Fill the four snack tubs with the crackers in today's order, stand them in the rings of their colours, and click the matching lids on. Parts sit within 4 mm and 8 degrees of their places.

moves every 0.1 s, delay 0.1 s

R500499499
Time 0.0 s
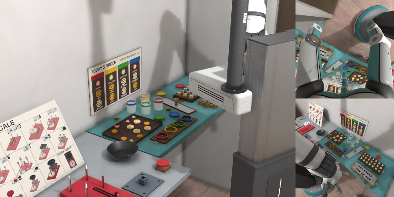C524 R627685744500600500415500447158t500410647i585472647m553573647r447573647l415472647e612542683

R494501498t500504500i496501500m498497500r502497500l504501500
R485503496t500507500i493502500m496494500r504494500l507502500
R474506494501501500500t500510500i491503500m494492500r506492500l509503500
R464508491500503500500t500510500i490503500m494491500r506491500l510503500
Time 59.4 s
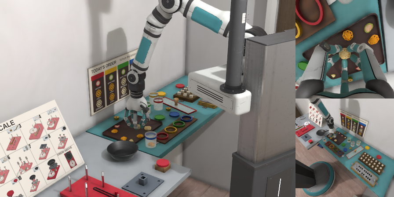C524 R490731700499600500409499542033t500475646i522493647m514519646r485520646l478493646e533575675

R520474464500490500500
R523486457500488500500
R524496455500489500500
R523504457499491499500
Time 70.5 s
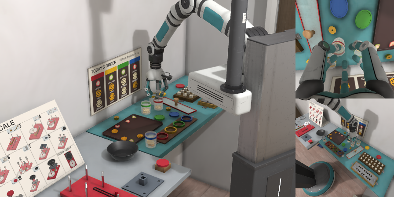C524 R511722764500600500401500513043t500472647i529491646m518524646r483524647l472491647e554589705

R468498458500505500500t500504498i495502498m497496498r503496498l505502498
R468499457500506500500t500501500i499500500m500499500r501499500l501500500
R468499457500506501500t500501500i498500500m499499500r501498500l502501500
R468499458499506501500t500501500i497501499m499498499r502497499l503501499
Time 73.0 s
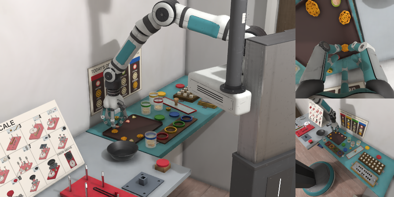C524 R463735703500600500408500538038t500473646i526492647m516522647r484522647l474492647e524595673

R501513500
R501509499
R501505499
hold
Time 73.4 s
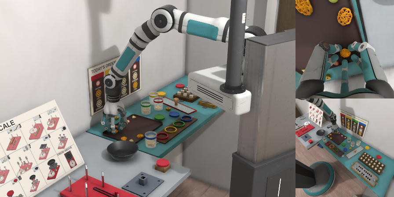C524 R463742703500600500408500538038t500473646i526492647m516522647r484522647l474492647e522601674

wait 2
Rt500502501i496501500m498497500r502497500l503501500
Rt500504501i495502500m497496500r503495500l505502500
Rt500504500i494502500m497496500
Rt500506500i494502500m497495500r503495500l505502500
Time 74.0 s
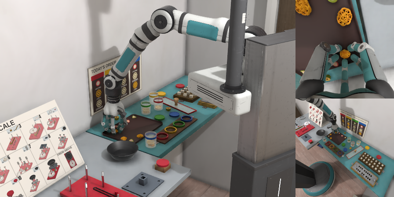C524 R462742703500600500408500538034t500475647i524492647m515520647r485520647l476492647e522601674

Rt500503499i497501499m498497499r502497499l503501499
R502499500t500503498i495502497m497496497r503496497l504501497
Rt500502498l504501497
Rm498497498
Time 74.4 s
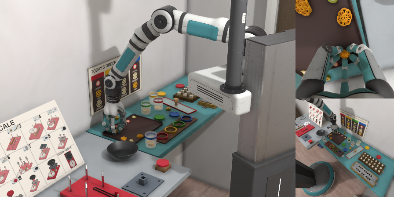C524 R463742703500600500408500538027t500479646i521493647m513517647r487517647l479493647e522601674

Ri496501498
hold
Rr502497499
hold
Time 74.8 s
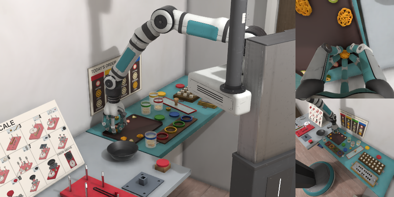C524 R463742703500600500408500538026t500479646i520493646m513517646r487517646l479493646e522601674

hold
R501488500
R502476501
R506464506500499500500
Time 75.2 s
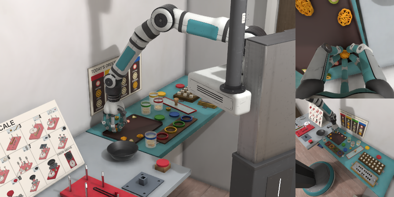C524 R462739703500600500408500538027t500479646i520493646m513517646r487517646l479493646e523600674

R512458512500498500500
R520463524500497500500
R529475535500497500500
R534488541499496500500
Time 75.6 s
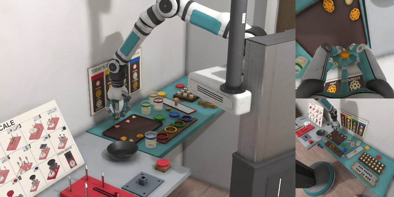C524 R471723713499600500406499535027t500479646i520493646m513517646r487517646l479493646e530584678

R534496542500496500500
R535499542500496499500
R535498542500496499500
R535499542500497500500
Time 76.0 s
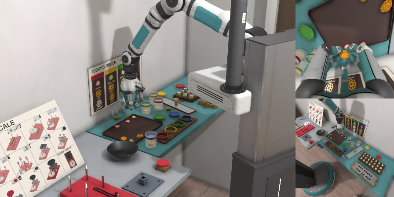C524 R484722730500600499404500529027t500479646i520493646m513517646r487517646l479493646e536583686

R535499542501497500500
R535499543501496500500
R535499542500496500500
R535500542500496500500m499497499l503502499
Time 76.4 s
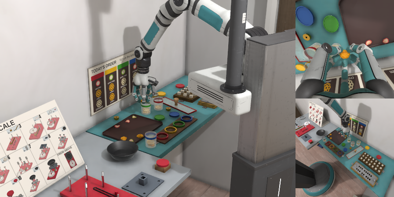C524 R500722751499600499403500523027t500479646i520493646m513517646r487517646l479493646e547585698

R535500542501496500500
R533502539501497500500
R529506534500498500500
R519510523
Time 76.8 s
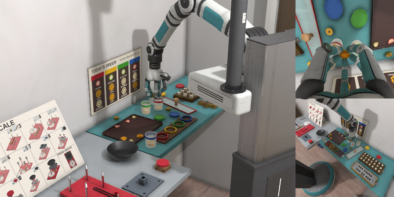C524 R513723766499600499402499519027t500479646i520493646m513517646r487517646l479493646e553588705

R510511511
R504507503
hold
hold
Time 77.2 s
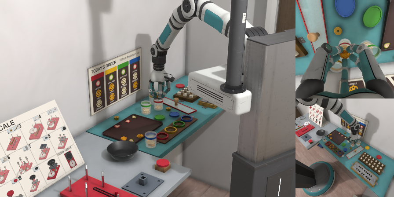C524 R517727771499600499402499518027t500479646i520493646m513517646r487517646l479493646e556594709

hold
Rt500501499i498501499m499499499r501498499l502501499
Rt500499500i499500500m500499500r500499500l501500500
Rt500501500i499500500m500499500r501500500l501500500
Rt500501500i499500500m500499500r501500500l500501500
Rt500501500i499500500r500499500l500501500
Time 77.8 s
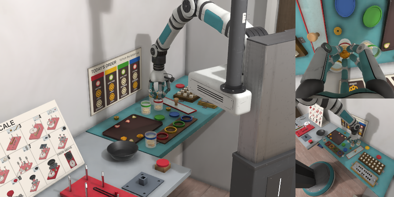C524 R517727771499600500402500518028t500478646i521493647m513517646r487518647l479493647e556594708

Rm499500500r500499500
Ri499501499
Rt500497499i502500499m501502499r498502499l498499499
Rt500493500i507498499m504506499r495506499l493497499
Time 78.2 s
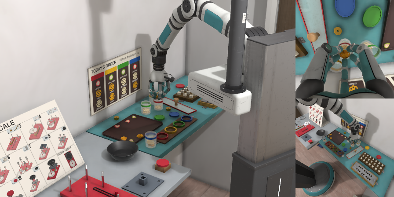C524 R517727771499600500402500518028t500478646i521493647m513518647r487518647l478493647e556594708

Rt500491500i509497499m505507499r494508499l491497499
Rt500494500i506498500m504505500r496505500l494498500
Rt500498501m502503501r499502501l498499501
Rl500500501
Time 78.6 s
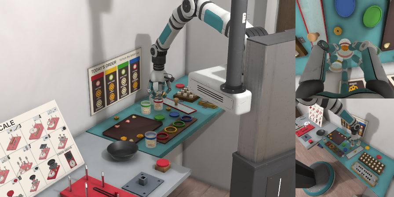C524 R517727771499600500402500518044t500470646i528491646m518524646r482524647l471491646e556594708

Rm500500501
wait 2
R499492499501489500500t500498500i501500501m501501500r499501500l499500500
R494486497501479500500t500495500i505499501m503504500r497504500l495499500
R483486492500476500500t500492500i508498500m505507500r495507500l492497500
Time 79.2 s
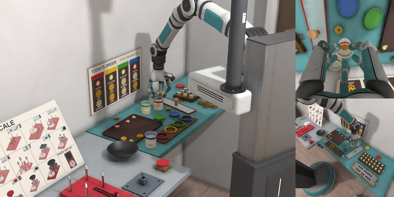C524 R516725771499600500400499507045t500469647i529490647m518525647r482524647l471491647e556593708

R472491488500476499500t500490500i510497500m506509500r494509500l490497500
R467497486500476500500t500489500i511496500m507509500r493510500l489496500
R469502486500477500500t500488500i511496500m507510500r493510500l489496500
R479507491500486500500t500488500i512496500m507510500r493510500l488496500
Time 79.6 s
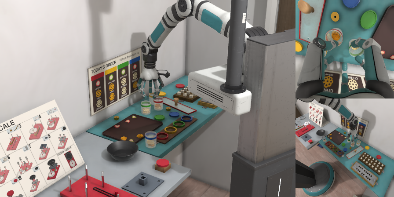C524 R503722766500600500404500471068t500457647i540487647m525534647r475534647l460487647e551592704

R489508496t500488500i512496500m507510500r493510500l488496500
R498506498t500489500i512496500m507510500r493510500l488496500
Rt500489500i512496500m507510500r493510500l488496500
Rt500489500i511496500m507510500r493510500l489496500
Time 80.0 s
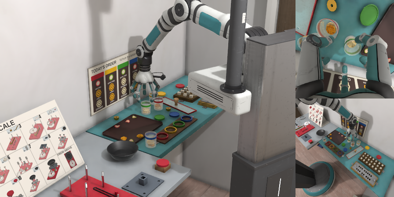C524 R499725764500600500407500463100t500441647i555482647m534547647r466547647l445482647e547596703

Rt500490500i509497500m506508500r494508500l491497500
Rl494498500
hold
hold
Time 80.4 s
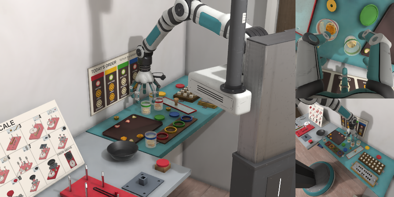C524 R499725764500600500407500463119t500432647i564479647m539554647r461555647l436479647e547596703

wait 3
R501507500
R500516500
R500521500
R499520501
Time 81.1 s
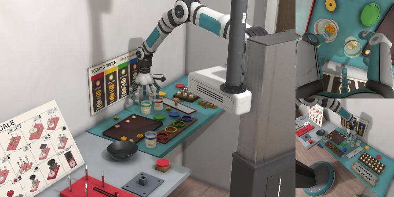C524 R498730764500600500407500463119t500432647i564479647m540555647r460555647l436479647e547602704

R500516500
R501510500
R501504500
R501501499
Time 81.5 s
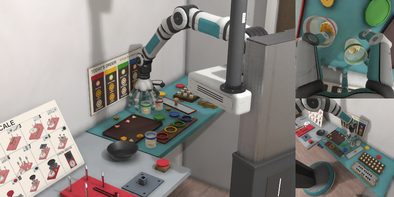C524 R498737765500600500407500463119t500432647i564479647m540555647r460555647l436479647e546607704

R502500499
R504500498
R505499497
R505499498t500501500
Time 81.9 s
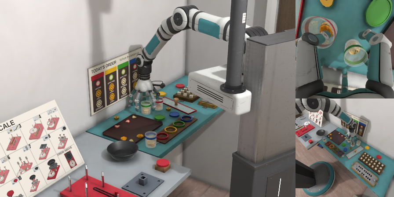C524 R498737764500600500407500463120t500431647i564479647m540555647r460555647l436479647e546606704

R504498499t500501500
R502497499t500501499
R501493500
R500488500
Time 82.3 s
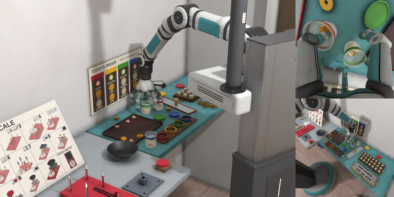C524 R500737764500600500407500464119t500432647i564479647m540555647r460555647l436479647e546605704

R499481501
R499476501
R500479500
R501485499
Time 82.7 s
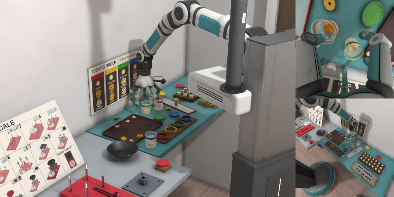C524 R499729764500600500407500464119t500433646i564479647m540555647r460555647l436479647e547599704

R501491500
hold
hold
hold
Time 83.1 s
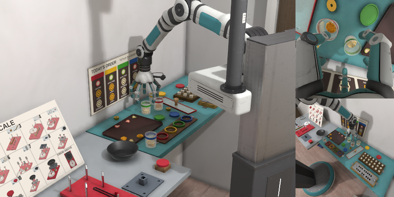C524 R499725764500600500407500464119t500432646i564479647m540555647r460555647l436479647e547596703

R501493493t500502501i499500500l501501500
R501489485t500505501i496501500m498497500r502497500l504502500
R500489478500501500500t500509501i493503500m496494500r504494500l508503500
R501494472500502500500t500510500i490503500m494491500r506492500l510503500
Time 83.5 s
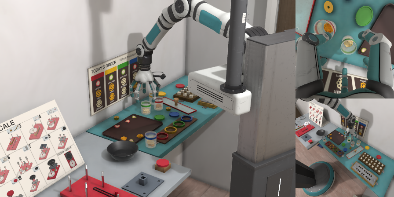C524 R499723760500600500407500464115t500436647i562480647m539554647r461554647l438480647e547592702

R501497470500504500500t500508500i489504500m494491500r506491500l511503500
R500498470500505500500t500505500i489504500m493491500r506491500l511503500
R500498470499505500500t500504500i489504500m493491500r507491500l511504500
R501499470499506500500t500506500i489504500m493491500r507491500l511504500
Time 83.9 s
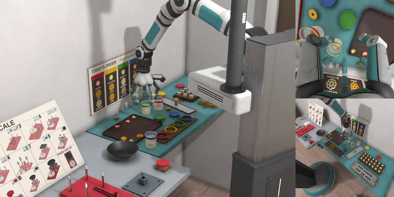C524 R498722745500600500404500471090t500445647i548484647m530542647r469542647l451484647e545583695

R501499470500506500500t500509500i489503500m493490500r507490500l512504500
R500499470500505501500t500511500i488504500m493490500r507490500l512504500
R500499470500505501500t500511500i488504500m493490500r507490500l512504500
R501499470500506500500t500511500i488504500m493490500r507490500l512504500
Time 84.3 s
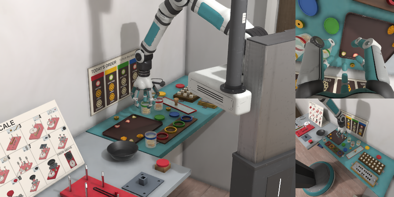C524 R498722732499600501402500479064t500457647i535489647m522531647r477531647l465489647e543577690

R500499470499506500500t500511499i494502499m496495499r504495499l506502499
R500499470499505500500t500511499i494502499m496495499r504494499l506502499
R501499470500505500500t500503499i496501498m497496498r503496498
R501499470500506500500t500502499i494502498m496494498r504494498l506502498
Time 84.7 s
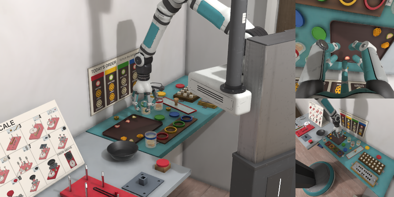C524 R497722719500600501401500487044t500469646i527491646m517524646r482524646l473491646e541573684

R501499470499506500500t500501500i499500500m499499500r501499500l501500500
R500499470500505500500t500503501i500500501m500500501r501499501
R500499470500504500500t500503501
R500499470500503500500t500501500i499500500m500499500r501499500l501500500
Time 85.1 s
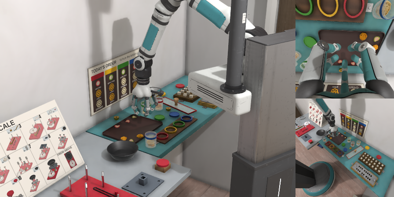C524 R497722707500600501400500495041t500470646i526492646m516522646r484522646l475492646e539570679

R500500471499502500500t500503498i495501498m497495498r503496498l504501498
R500502472t500501500i500500501m500499500r500501500l500500501
R501505477i501500501m500501501r499501501
R501507483t500500501
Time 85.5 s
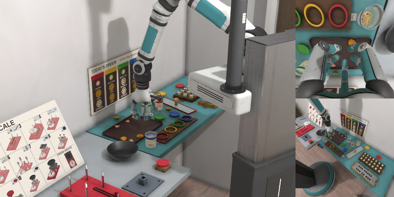C524 R497723695500600500400500497036t500472646i524492646m515520646r485521646l476492646e537568673

R502505491l499500500
R502501497
R501499500
R501499500
hold
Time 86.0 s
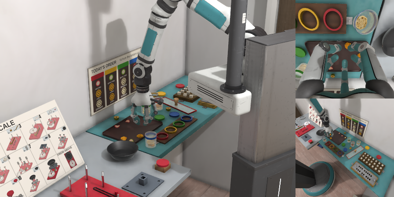C524 R497725692500600500400500497039t500472647i525492647m516522647r484522647l474492646e535569671

hold
R506504502
R510510505
R510518505
R508524503
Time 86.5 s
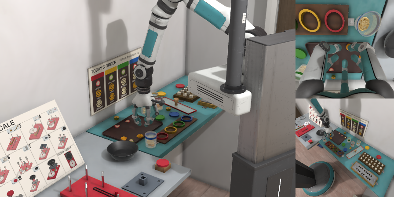C524 R499727693500600500400500497039t500472647i525492647m516522647r484522647l474492646e535571673

R505524501
R503519501
R501512500
R501508500
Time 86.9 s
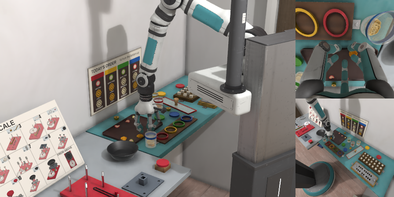C524 R501738694500600499400500497039t500472647i525492647m516522647r484522647l474492646e531580676

R501504500
R501501500
R499500500
R496500501
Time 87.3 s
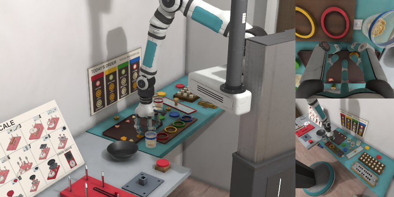C524 R501740694500600500400500497038t500472647i525492647m516522647r484522647l474492646e531581677

R494500501m501501500
R494500501
R493500502
R493499502m501502501
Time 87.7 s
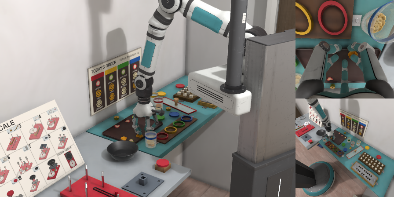C524 R498740694500600500400500497038t500472647i525492647m515521646r484522647l474492646e530582676

R494499501m502503501
R495499501
R497498500
R500497499m501502501
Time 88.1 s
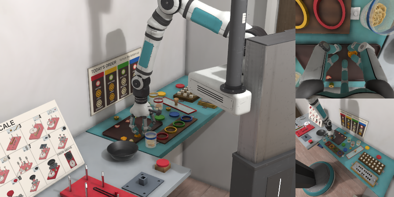C524 R494740695500600500400500497039t500472647i525492647m517522646r484522647l474492646e529583676

R498492497m500500501
R496488494m499499500
R493490490
R491495489
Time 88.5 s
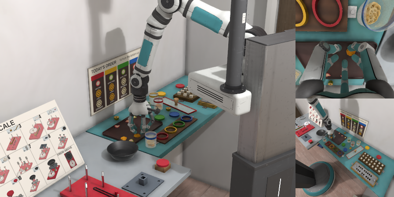C524 R493736693500600500400500497040t500472647i525492647m517523647r484522647l474492646e529580673

R493498493
hold
hold
hold
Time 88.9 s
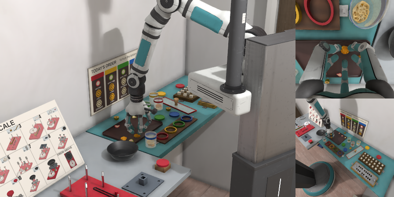C524 R490736691500600500400500497039t500472647i525492647m516523647r484522647l474492646e529580672

hold
R501505499501504500500
R501512500501508500500
R501514500500509501500
